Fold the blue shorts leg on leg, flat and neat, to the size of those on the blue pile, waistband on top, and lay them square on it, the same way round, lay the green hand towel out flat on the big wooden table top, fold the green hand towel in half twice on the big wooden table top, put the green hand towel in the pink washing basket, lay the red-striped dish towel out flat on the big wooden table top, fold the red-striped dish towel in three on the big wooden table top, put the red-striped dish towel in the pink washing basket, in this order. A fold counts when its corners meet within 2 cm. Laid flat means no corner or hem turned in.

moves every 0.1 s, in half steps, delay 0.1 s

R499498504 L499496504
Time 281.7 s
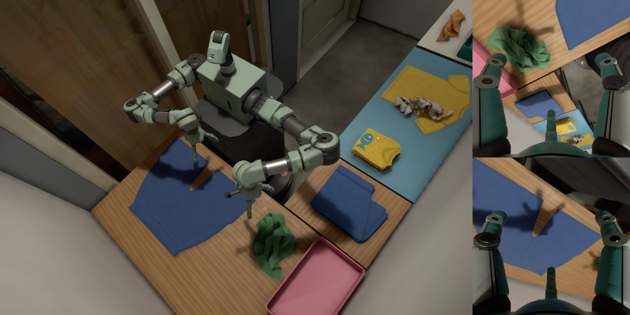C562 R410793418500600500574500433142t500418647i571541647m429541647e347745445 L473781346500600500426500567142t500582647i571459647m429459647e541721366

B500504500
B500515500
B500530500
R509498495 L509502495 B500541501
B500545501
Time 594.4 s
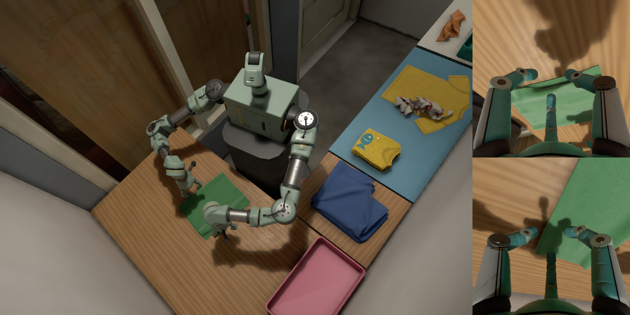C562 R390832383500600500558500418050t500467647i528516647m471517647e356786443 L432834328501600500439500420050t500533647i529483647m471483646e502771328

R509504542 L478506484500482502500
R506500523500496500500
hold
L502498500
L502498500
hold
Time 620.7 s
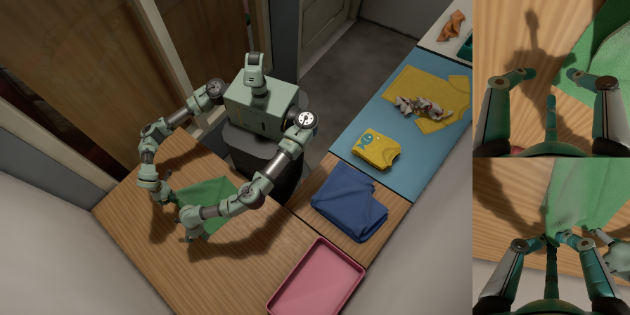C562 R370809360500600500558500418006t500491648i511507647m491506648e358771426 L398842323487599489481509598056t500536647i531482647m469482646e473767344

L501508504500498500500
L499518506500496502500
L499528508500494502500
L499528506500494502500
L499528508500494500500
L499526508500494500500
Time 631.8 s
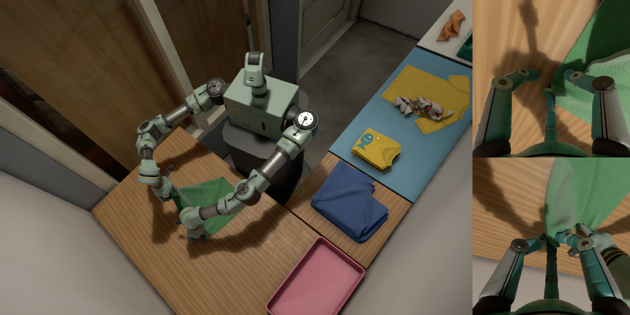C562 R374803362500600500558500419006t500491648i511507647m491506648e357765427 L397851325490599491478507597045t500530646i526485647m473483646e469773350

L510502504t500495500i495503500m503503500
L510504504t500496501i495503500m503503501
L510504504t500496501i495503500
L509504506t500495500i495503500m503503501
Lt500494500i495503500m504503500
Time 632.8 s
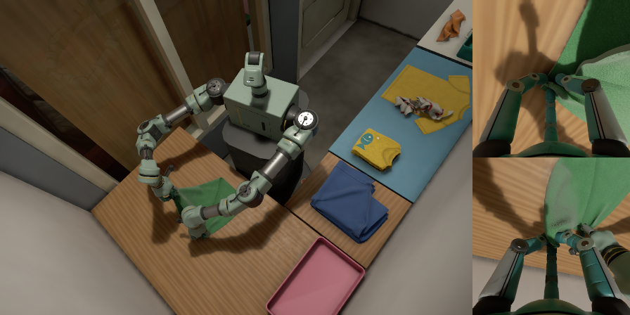C562 R374803362500600500558500419006t500491648i511507647m491506648e357765427 L399852326490599491478507597017t500516647i513493647m484489646e471773347

Lt500495500i494503499m503503500
L508504503t500495500i494503499m503503500
Lt500495500m503503500
Lt500501500i494504499m504504500
L506506501t500496499i494504497m503503499
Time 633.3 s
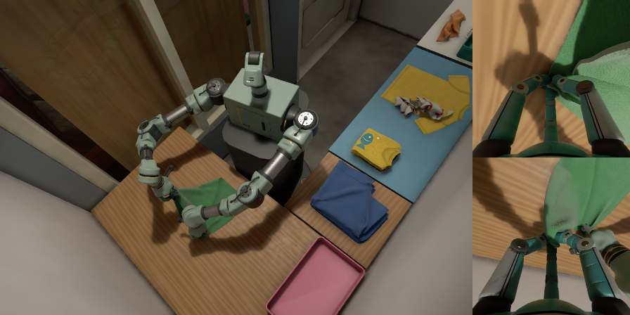C562 R374803362500600500558500419006t500491648i511507647m491506648e357765427 L399851327489599491478507597008t500511647i509494649m488492647e472773347

Lt500485492i481512487m516511490
L506506503t500475485i470518474m527516479
Lt500471480i466521467m532519472
Li467521469m531519474
Lt500474482
L506502501
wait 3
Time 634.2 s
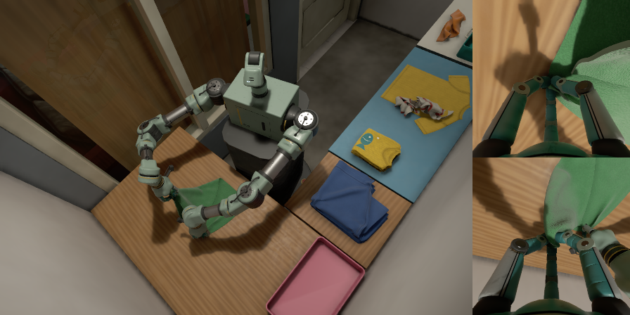C562 R374803362500600500558500419006t500491648i511507647m491506648e357765427 L399852327490599491478507597003t500508646i506495647m489493645e472773347

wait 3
R504496501 L508492501
R504494501 L512482502
R506490501 L516464501498500498500
R510486504 L518446501
R511482506e498478500 L525432498
R513480506e498474500 L533428497500498498500
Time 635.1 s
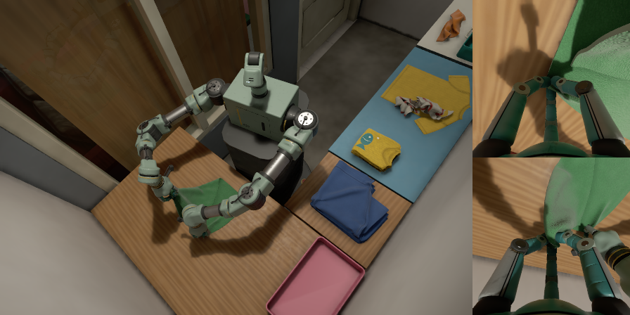C562 R375802362500600500558500419006t500491648i511507647m491506648e357763427 L401846326491599490479508597003t500508646i505495647m489493645e475767343

R515480507 L541426495502498498500
R517480507 L546428490503498496500
R517480507 L551430484505498497500
R517480507 L554432483
R519480509 L558432481505498497500
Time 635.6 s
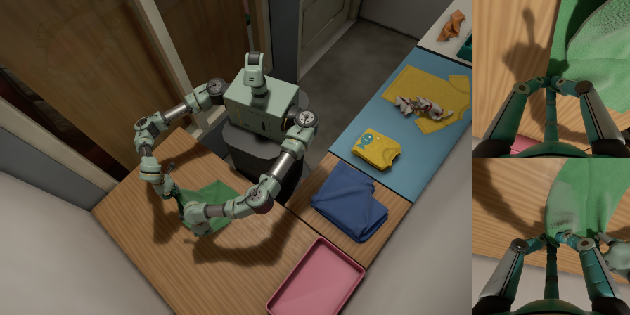C562 R378798363500600500558500419006t500491648i511507647m491506648e356758427 L410831324492599491477507597003t500508646i505495647m489493645e485756335

R521480510 L560434482
R522480512 L564434482503498496500
R522478512 L564436482503498496500
R524478512 L564436482505498497500
R524478512 L563438484
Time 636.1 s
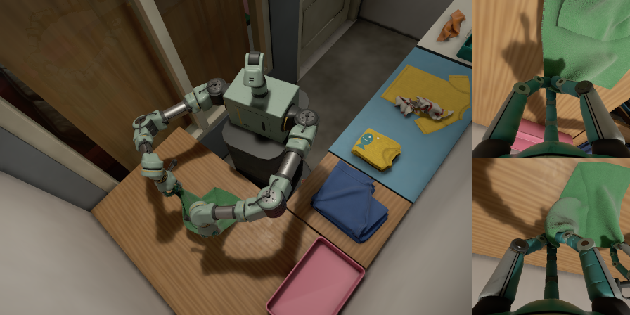C562 R381795365500600500558500419006t500491648i511507647m491506648e356755428 L422818321494600493476506597003t500508646i505495647m489494646e495747330

R526478515 L562440490505500497500
R526476515 L560440494
R525476518 L557442499503498496500
R527474521 L554440503503498496500
R529474523 L556442507
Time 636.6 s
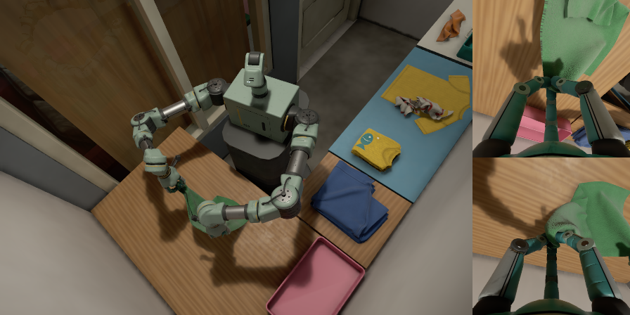C562 R387790368500600500558500418006t500491648i511507647m491506648e356749429 L436804318496600495476503597003t500508646i505495646m489494646e509736327

R532472526 L557442512502500498500
R536472528 L560444516502500498500
R537470531e502482500 L562444519502500498500
R539470535 L563446523503500496500
R540470537 L563446525
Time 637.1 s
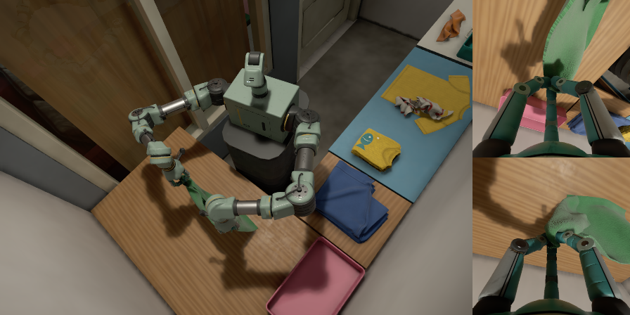C562 R394785374500600500558500419006t500491648i511507647m491506648e356744430 L448792321497600497475502597002t500508646i505495646m488494646e521728327

R542470542 L564446529503500496500
R546468542 L566446531
R547466544 L567448534504500499500
R549466545 L567450536e556482507
R545470544 L561454535502500498500e549484508
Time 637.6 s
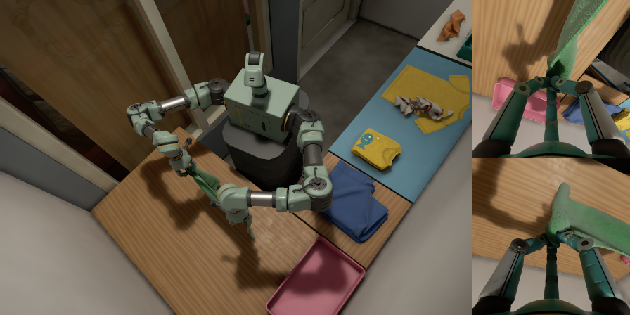C562 R403778383500600500558500419006t500491648i511507647m491506648e356736432 L462781327499600499475501597002t500508646i504495646m488494646e535721328

R540472541 L553460535503500496500
R531478534 L542468529
R524482524 L531478523
R514490514 L518486513
R507494507
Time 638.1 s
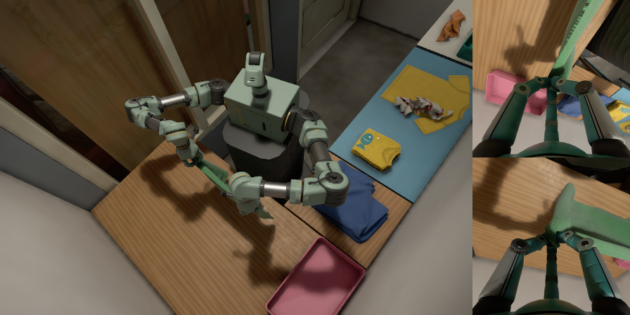C562 R410773390500600500558500419006t500491648i511507647m491506648e358730433 L472774333500600500475500597002t500508646i504495646m488494646e542719330

hold
hold
hold
hold
L499496504
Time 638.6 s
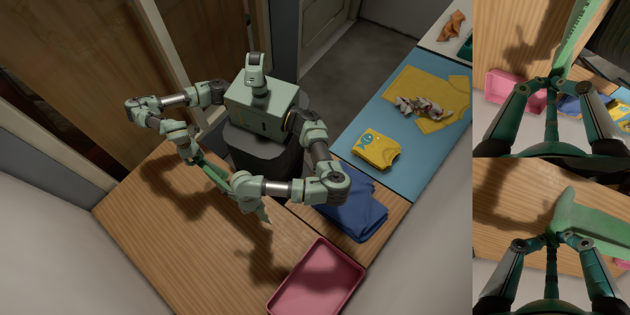C562 R410773390500600500558500419006t500491648i511507647m491506648e358730433 L472774334500600500475500597002t500508646i504495646m488494646e542718330

hold
hold
R499498504 L500498502
hold
hold
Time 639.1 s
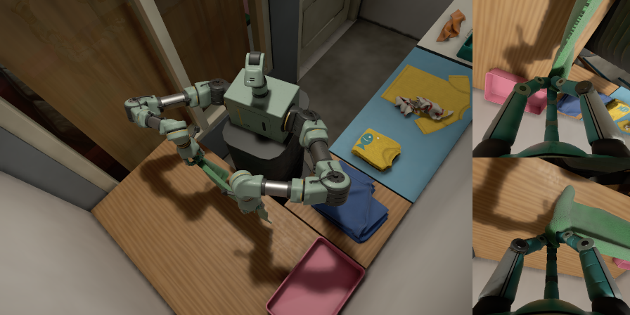C562 R410773390500600500558500419006t500491648i511507647m491506648e357730433 L472774334500600500475500597002t500508646i504495646m488494646e542718330

hold
hold
hold
hold
hold
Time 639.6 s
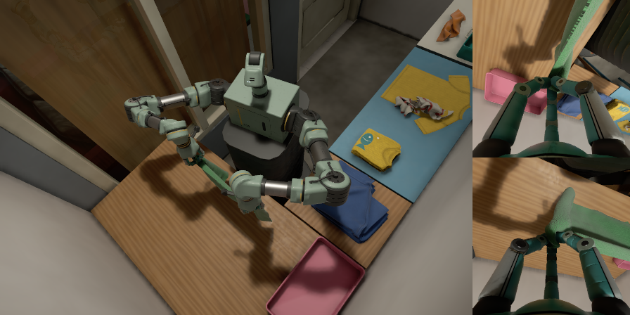C562 R410773391500600500558500419006t500491648i511507647m491506648e357730433 L472774334500600500475500597002t500508646i504495646m488495646e542718330

hold
hold
hold
hold
hold
